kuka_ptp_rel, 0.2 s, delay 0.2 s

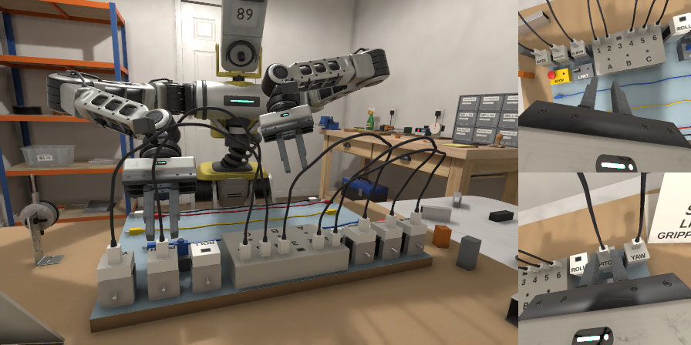R joints 90 48 -103 100 -140 51 72, 610 -210 110, 76 5 -64, 6 -100 -1, 22. L joints 110 21 -104 108 -107 81 69, 480 46 176, 53 7 -85, -28 -92 -26, 25. Torso joints 313. Base. Camera 1002 -168 285, -94 25 -22, 25 97 3

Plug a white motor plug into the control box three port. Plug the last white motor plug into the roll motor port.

R: PTP_REL {A1 3.76, A2 2.91, A3 -2.33, A4 4.78, A5 5.89, A6 2.33, A7 -8.03}
L: PTP_REL {A1 0.11, A2 1.40, A3 -0.31, A4 2.08, A5 2.62, A6 1.02, A7 -4.22}
SET_torso({t1 2.1})
